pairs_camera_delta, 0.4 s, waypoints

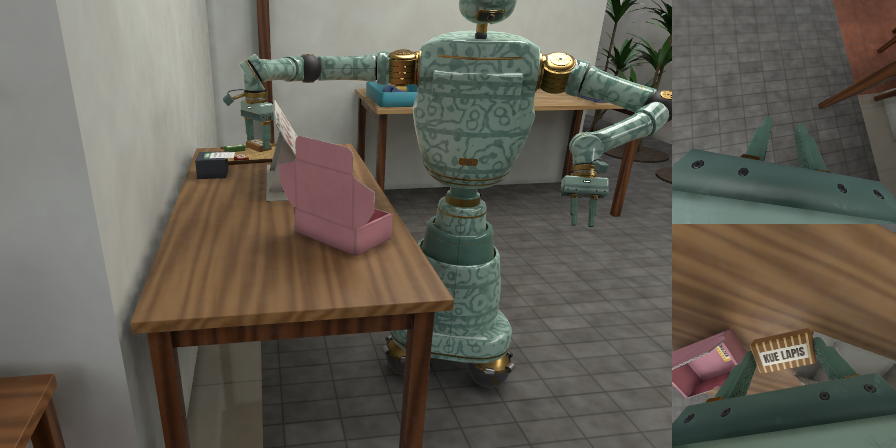R -234 -247 1601, 0 92 39, -64 -30 71, 78. L 668 -6 1434, -11 98 -14, -98 -8 19, 32. Base. Camera 641, 1 -92 -40

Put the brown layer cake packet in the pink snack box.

R: position x=+130 y=+64 z=-37 rotation rx=+0.2 ry=-3.6 rz=-1.4 grip=-3 | L: position x=+1 y=+1 z=+0
